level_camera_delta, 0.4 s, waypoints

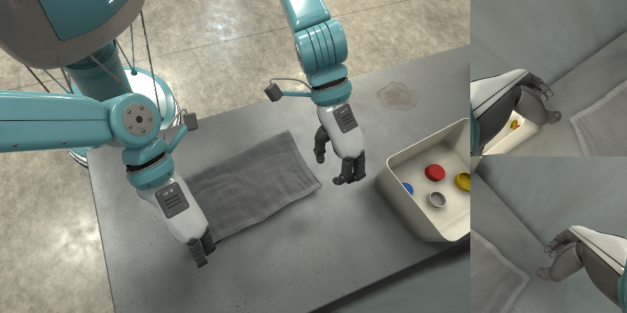R -35 501 95, 10 98 -16, 51 -19 -84, 36, tips 15 21 124, 21 73 125, 4 73 125. L 212 500 225, 10 98 -16, -51 19 84, 36, tips 15 -21 124, 21 -72 125, 4 -72 125. Camera 618, 6 90 44, 100 -6 0

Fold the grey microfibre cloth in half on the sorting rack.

R500494500500500500499t500500500i500500500m500501500 L500496500500500500499t500500500i500500500m500500499
